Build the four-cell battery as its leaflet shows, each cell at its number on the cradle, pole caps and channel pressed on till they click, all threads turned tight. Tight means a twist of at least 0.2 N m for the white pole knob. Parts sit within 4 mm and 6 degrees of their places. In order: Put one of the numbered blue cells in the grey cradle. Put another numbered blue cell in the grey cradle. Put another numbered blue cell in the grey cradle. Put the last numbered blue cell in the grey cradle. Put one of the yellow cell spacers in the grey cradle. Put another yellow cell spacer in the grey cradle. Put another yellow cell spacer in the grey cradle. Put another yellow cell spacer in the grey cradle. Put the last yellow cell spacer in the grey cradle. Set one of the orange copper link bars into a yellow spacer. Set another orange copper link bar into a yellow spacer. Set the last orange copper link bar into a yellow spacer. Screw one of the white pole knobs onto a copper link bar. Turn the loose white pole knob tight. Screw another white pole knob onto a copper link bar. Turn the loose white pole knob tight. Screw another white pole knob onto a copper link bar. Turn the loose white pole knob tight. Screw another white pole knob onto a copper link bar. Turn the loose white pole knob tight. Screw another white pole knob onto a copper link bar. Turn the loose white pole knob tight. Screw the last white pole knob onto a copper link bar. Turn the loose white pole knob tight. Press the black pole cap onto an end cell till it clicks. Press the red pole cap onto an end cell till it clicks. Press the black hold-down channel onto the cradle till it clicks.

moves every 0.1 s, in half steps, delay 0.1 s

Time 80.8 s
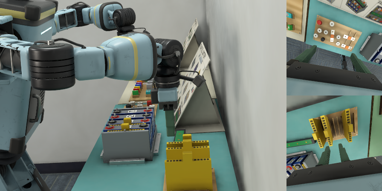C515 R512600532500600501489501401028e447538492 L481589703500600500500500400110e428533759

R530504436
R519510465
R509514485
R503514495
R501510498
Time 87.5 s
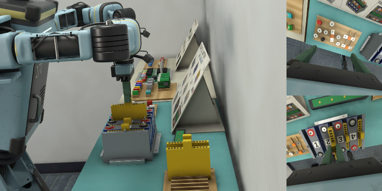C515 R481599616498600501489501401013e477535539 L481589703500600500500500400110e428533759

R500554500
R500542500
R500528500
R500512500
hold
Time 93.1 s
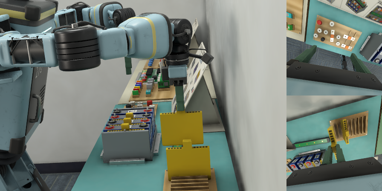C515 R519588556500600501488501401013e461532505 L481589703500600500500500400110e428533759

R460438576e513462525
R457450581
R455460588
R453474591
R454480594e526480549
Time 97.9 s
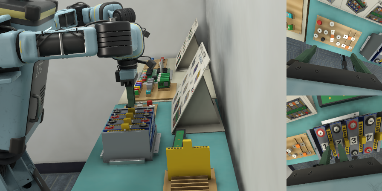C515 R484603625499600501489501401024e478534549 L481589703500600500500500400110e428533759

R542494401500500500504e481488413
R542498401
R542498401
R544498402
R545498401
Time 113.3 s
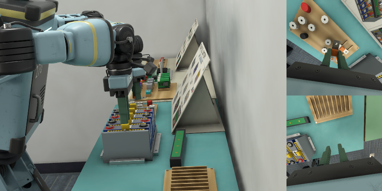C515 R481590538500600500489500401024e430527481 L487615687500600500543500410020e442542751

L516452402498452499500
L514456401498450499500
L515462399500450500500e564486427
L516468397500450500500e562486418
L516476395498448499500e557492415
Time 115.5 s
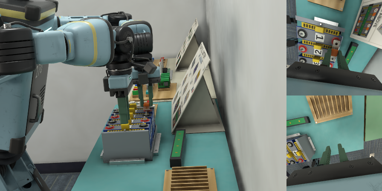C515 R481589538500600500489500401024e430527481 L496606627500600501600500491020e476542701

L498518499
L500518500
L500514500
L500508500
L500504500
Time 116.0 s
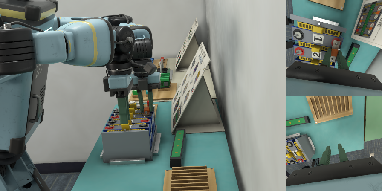C515 R481589538500600500489500401024e430527481 L495610627501600502600499490020e476544700

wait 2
L500502500502498501510
L500500500
hold
L500494500
L499476506
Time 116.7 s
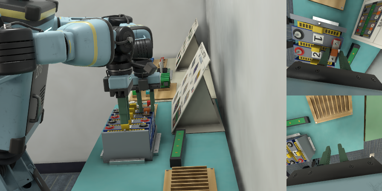C515 R481589538500600500489500401024e430527481 L495610627501600502600499491030e476545700

L497458517
L494458548
L488474580
L486490599497498501500
L484504603e459494597
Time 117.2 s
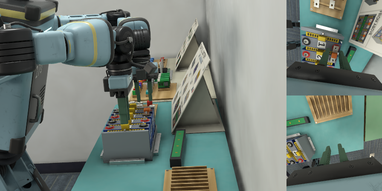C515 R481589537500600500489500401024e430527481 L494602636501600502600499491030e474540710

L486522599499498502500e454502589
L487538593499498502500e451512580
L488552589
L488560584500498500500
L488562580
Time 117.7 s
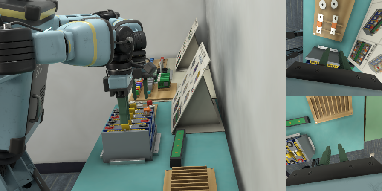C515 R481589538500600500489500401024e430527481 L490609662501600500600499493030e461542733

L488558573499498502500
L491548553
L496538533
L499526516
L499518506
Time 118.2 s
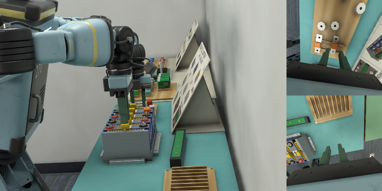C515 R481589538500600500489500401024e430527481 L488624679500600499600500494030e450548744

L500510500
L501506498
L500504500
hold
hold
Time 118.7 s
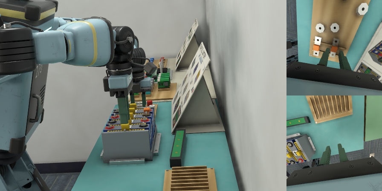C515 R481589538500600500489500401024e430527481 L488627680500600500600500494030e450549744

hold
hold
L500518500
L500534500
L500532500
L502520501
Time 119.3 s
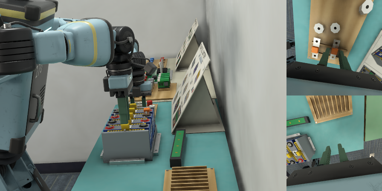C515 R481589538500600500489500401024e430527481 L488631680500600500600500494030e450551743

L500512500498500499500
hold
L500502500
L500502500
L500502500500500500486
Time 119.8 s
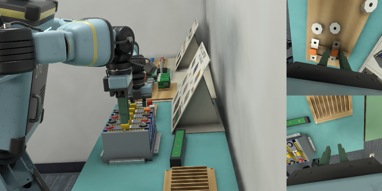C515 R481589538500600500489500401024e430527481 L488633680500600499600500494030e450552743

hold
hold
hold
L499488497e504488500
L496464491500500500495
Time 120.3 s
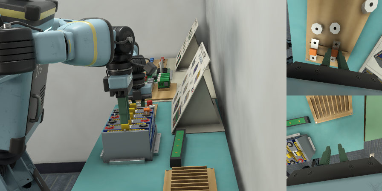C515 R481589538500600500489500401024e430527481 L488633680500600499600500494020e450552743

L491438476
L487420457
L482414442
L479414435502502501500
L476422429e540466459
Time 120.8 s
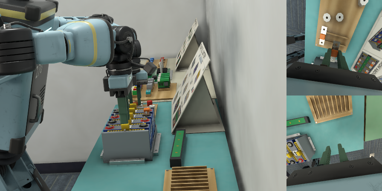C515 R481589538500600500489500401024e430527481 L484615670501600499600499494020e454546741

L473436418500502500500e547470447
L471452409500504500500e550480437
L468472403e553492422
L469482398500502500500e550496411
L465492396e546500406
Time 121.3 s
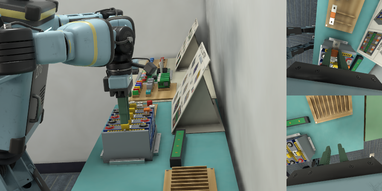C515 R481589538500600500489500401024e430527481 L477601646500600500600500491020e467539725

L465498396499504502500e540504400
L467498397
L471502409498502499500
L476512431498502499500
L486518458
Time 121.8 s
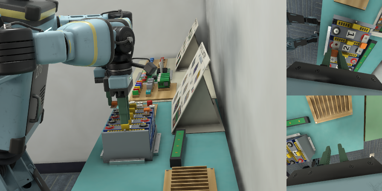C515 R481589537500600500489500401024e430527481 L468601620500600500599500489020e477540699

L494518482
L500514496
L500510500
L500506500
L500504500
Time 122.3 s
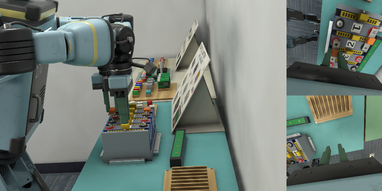C515 R481589538500600500489500401024e430527481 L467605616500600499599500489020e477543693

hold
hold
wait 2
L499510502
L499518502
L499520502
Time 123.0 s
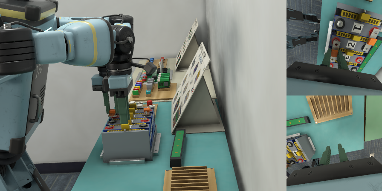C515 R481589538500600500489500401024e430527481 L466607616500600499599500489020e477544693

L500516500
L500516500
L500514500
L500508500
hold
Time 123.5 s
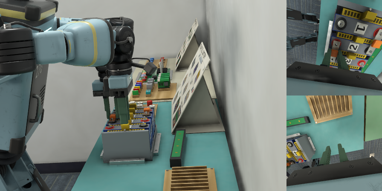C515 R481589538500600500489500401024e430527481 L466611616500600499599500489020e477546693

hold
L500500500500500500510
L500498500
hold
L500494500
L501476503
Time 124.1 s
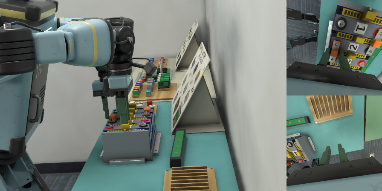C515 R481589538500600500489500401024e430527481 L466610616500600499599500489030e477547693

L502458513
L503456544
L507464577
L507480599
L509494604e468486602
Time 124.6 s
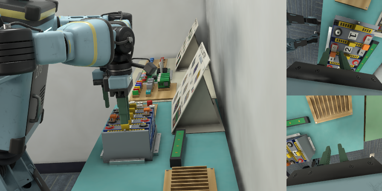C515 R481589537500600500489500401024e430527481 L467602625500600499599500489030e476541703

L509504604e459490601
L508512601
L509522600500498500500
L508534597
L507550589
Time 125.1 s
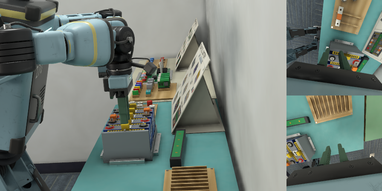C515 R481589538500600500489500401024e430527481 L470603653500600499599500489030e463540730

L507562580
L506568574
L505566569e453514539
L505554550
L504540528
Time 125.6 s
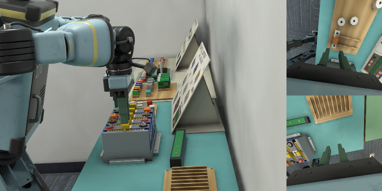C515 R481589538500600500489500401024e430527481 L471619674500600499599500490030e448546746

L502528513
L500516504
L502510501
L500506500
L500504500
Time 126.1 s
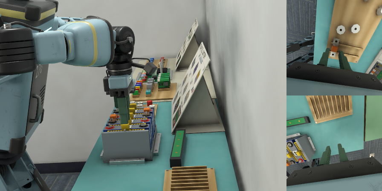C515 R481589538500600500489500401024e430527481 L472626679500600499599500490030e445548748

hold
hold
hold
hold
L500516500
L500532500502498501500
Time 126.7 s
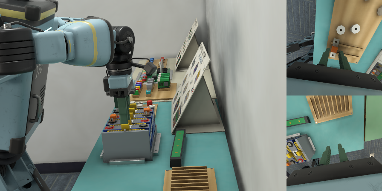C515 R481589538500600500489500401024e430527481 L472627679501600499599499490030e445549748

L500530500
L501520498
L500510500
L500506500
hold
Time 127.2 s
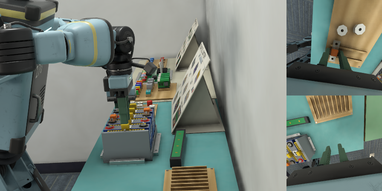C515 R481589538500600500489500401024e430527481 L472633678500600500600500490030e446552747

L500502500
L500502500500500500486
hold
hold
hold
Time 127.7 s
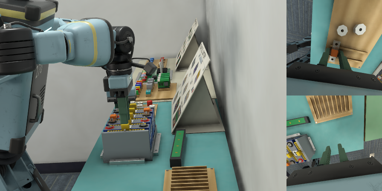C515 R481589538500600500489500401024e430527481 L472634678500600500600500490030e446552747

hold
hold
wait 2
L500494500500500500495
L499472497
L502446489
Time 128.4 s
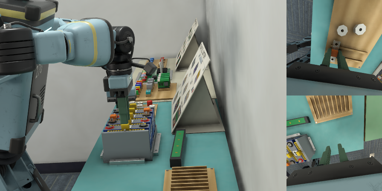C515 R481589538500600500489500401024e430527481 L472633678500600500600500490020e446552747

L508424472
L513410452e536462475
L517408438e549460462
L518414429e554462454
L520430418e560470436
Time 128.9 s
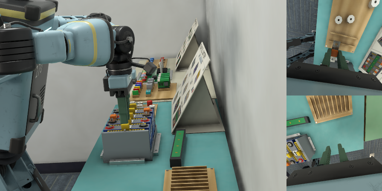C515 R481589538500600500489500401024e430527481 L474613669500600500600500490020e453544742

L523444409e562476426
L527464399e562486411
L528484393e558496402
L530492390e551500398
L529498391e542502397
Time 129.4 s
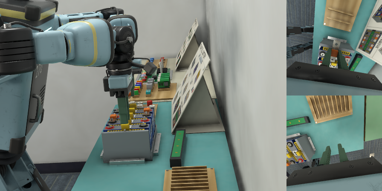C515 R481589538500600500489500401024e430527481 L481600644499600500600501490020e469538720

L528500390
L528498390
L528500393
L529502396
L523508413
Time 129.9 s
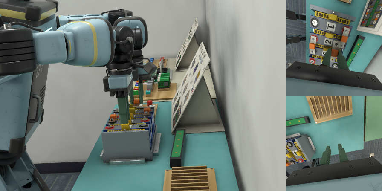C515 R481589538500600500489500401024e430527481 L488600615499600500600501491020e478539691

L517514435
L510520464
L506520487
L504514498
L500508500
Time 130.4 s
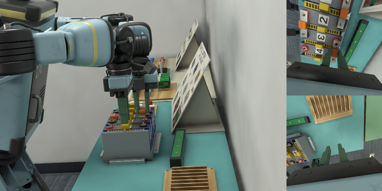C515 R481589538500600500489500401024e430527481 L492604600499600500600501490020e478542676

L500504500
L500504500
hold
hold
hold
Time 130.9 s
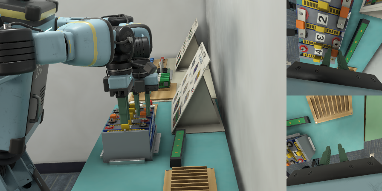C515 R481589538500600500489500401024e430527481 L492605599500600500600500490020e478543675

L500508500
L500518500
L500522500
L501518498
L501516498
L500516500
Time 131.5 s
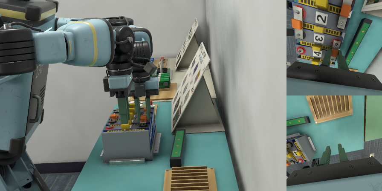C515 R481589538500600500489500401024e430527481 L492609599499600500600500491020e478545675

hold
hold
hold
L500500500500500500510
L500498500
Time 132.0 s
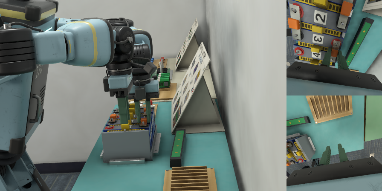C515 R481589538500600500489500401024e430527481 L492611599500600500600500490020e477546675

hold
L499494502
L499474506500496500500
L496456518500488500500
L491460553500468500500
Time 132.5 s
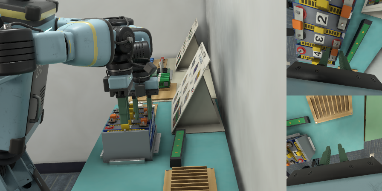C515 R481589538500600500489500401024e430527481 L492607600500600499600500493030e478545676

L484474587500446500500
L481488603500436500500
L481494608500432500508
L481498608500432500500e479492607
L481498608500432500500
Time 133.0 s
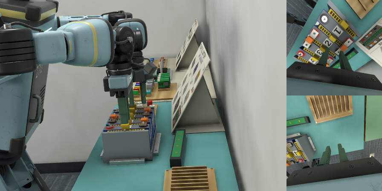C515 R481589538500600500489500401024e430527481 L488602624500600499590500544038e477541698

L479500607502432501500
L479504607501432503500
L480510605500434500500
L480516605500434500500
L481528603502434501500
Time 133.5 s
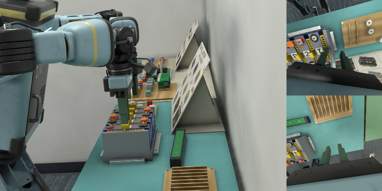C515 R481589538500600500489500401024e430527481 L482603653501600499547500588038e466541726

L482536602501436503500e432510580
L481544599500438500500e428510575
L481550596500440500500e424512566
L482554594500442500500
L484550591500444500500
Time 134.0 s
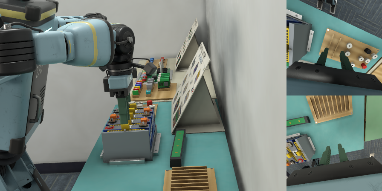C515 R481589538500600500489500401024e430527481 L477614680500600499490501599038e446544748

L485548573500454500500
L492536551500468500500
L497528528502482501500
L497520512
L499512502500498500500
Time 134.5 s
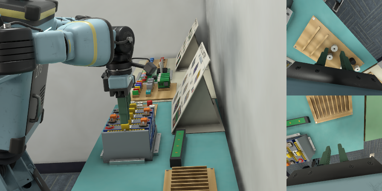C515 R481589538500600500489500401024e430527481 L475625695500600499459500591038e432547756

L500508500
hold
L500502500
hold
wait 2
L503516499
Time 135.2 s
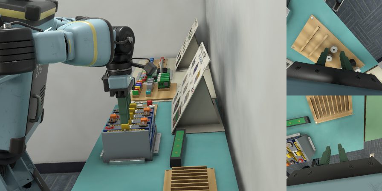C515 R481589538500600500489500401024e430527481 L474626695500600499459501591038e432548756

L504530498501502498500
L501528498
L500518500
L500510500
hold
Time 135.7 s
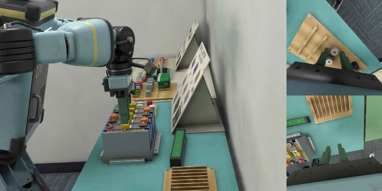C515 R481589538500600500489500401024e430527481 L475632695501600500459501591038e433550755

L500502500
L500502500500500500480
hold
hold
hold
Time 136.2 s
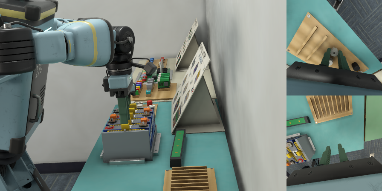C515 R481589538500600500489500401024e430527481 L475632695501600500459501591024e434550755

L501496498
L501478494500498500494
L505456484500494500500
L512442458500484500500e533482485
L519438432499474502500
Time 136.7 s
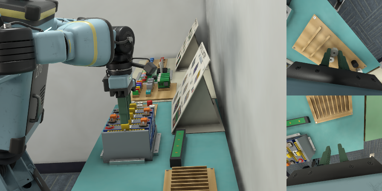C515 R481589538500600500489500401024e430527481 L476626693501600500456501590023e434549755

L522438415501468503500
L523440413500468500500
L523442413500468500500
L523442413500468500500e568482436
L524446411500466500500e566480430
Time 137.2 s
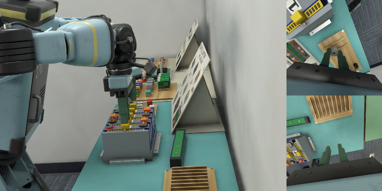C515 R481589538500600500489500401024e430527481 L482610670500600500432500574023e451547743

L524452407498466499500e562484426
L524462404499464502500e559490419
L526468404500464500500
L526480404500464500500
L525490403498464499500
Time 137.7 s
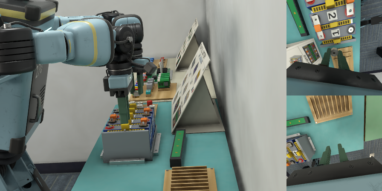C515 R481589538500600500489500401024e430527481 L488599645500600500412500548023e468542722

L525494403498464499500
L524500407498466499500
L520510430498474499500
L514518455498482499500
L506520478
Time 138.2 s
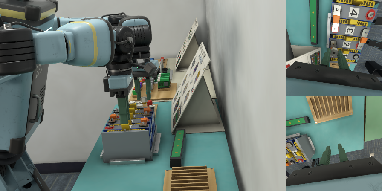C515 R481589537500600500489500401024e430527481 L494599622500600499402500520023e476544699

L501516494500498500500
L500510500
L500506500
L500504500
hold
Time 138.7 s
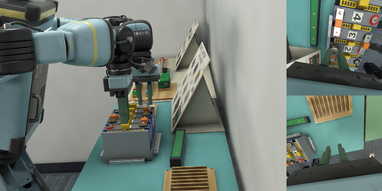C515 R481589538500600500489500401024e430527481 L495602620500600499402500518023e477546696

L500502500
hold
hold
hold
L500508500501498498500
L500516500
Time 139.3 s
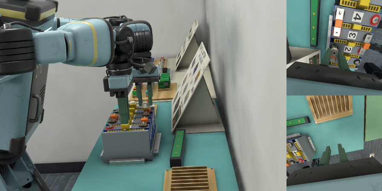C515 R481589538500600500489500401024e430527481 L495603620500600499402500518023e477546696

L498520499
L500516500
L500510500
hold
hold
L500504500500546500500
